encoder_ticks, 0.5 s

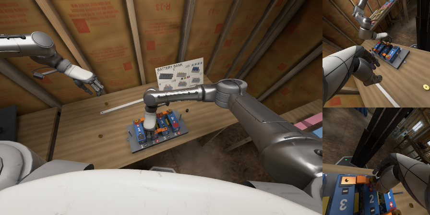R joints 68 17 -83 101 103 -77 -84, 380 83 139, 1 1 -100, -100 7 -1, 28, tips 15 29 134, 26 72 135, 7 73 135, -11 43 71. L joints 80 97 -89 113 137 -57 -74, 485 401 333, 0 -1 -100, -3 100 -1, 28, tips 15 -29 134, 26 -73 136, 7 -72 135, -11 -43 71. Torso joints 923. Base. Head 5 55. Camera 128 10 761, 57 5 -82, 9 -100 0
2823,2239,1107,3198,3225,1169,1090,28,15,29,134,26,72,135,7,73,135,-11,43,71,2953,3150,1031,3338,3606,1401,1201,28,15,-29,134,26,-73,136,7,-72,135,-11,-43,71,923,0,0,2048,2109,2675

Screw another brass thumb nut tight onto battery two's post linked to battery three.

2881,2110,1038,3116,3206,949,694,27,15,30,134,26,71,135,7,71,135,-11,43,71,2953,3148,1031,3339,3605,1403,1203,28,15,-29,134,26,-73,136,7,-73,135,-11,-44,71,924,0,0,2048,2110,2675
